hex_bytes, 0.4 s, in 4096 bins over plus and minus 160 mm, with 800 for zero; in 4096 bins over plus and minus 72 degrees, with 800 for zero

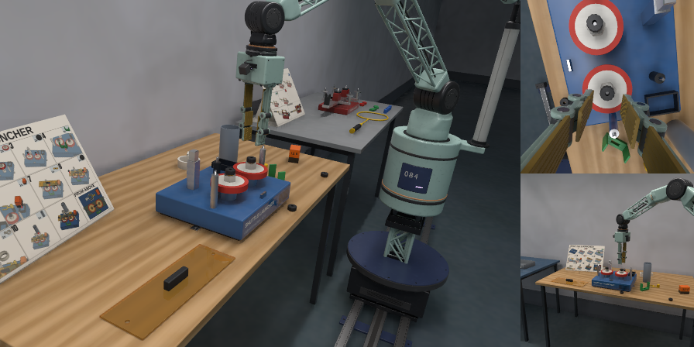R 12 345 1223, 0 100 0, -72 0 69, 46. Base. Camera 570, 3 36 93, 100 -9 0

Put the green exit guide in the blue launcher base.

800800800800800800BDC707801800
